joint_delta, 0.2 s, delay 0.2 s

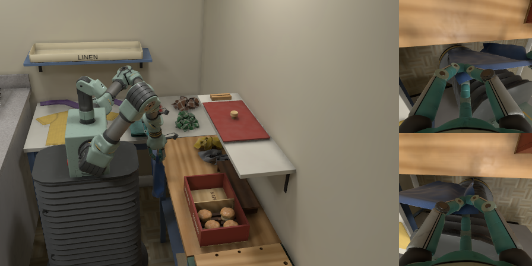R joints 150 12 -134 134 -68 36 18, 339 -39 129, 14 17 -98, -49 -85 -22, 0, tips 0 -5 148, 7 3 148, -7 5 149. L joints 117 60 -98 141 -97 80 -2, 339 169 129, 13 -35 -93, 47 -80 37, 0, tips 0 3 147, 6 -5 148, -8 -5 149. Torso joints 208. Base. Camera 127 -1621 1156, 22 85 -49, 97 -22 4

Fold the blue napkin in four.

R499500498500498496527534t500525483i470484475m531480473 L497499496497490499497534t500477485i471519475m531518475 B500500500
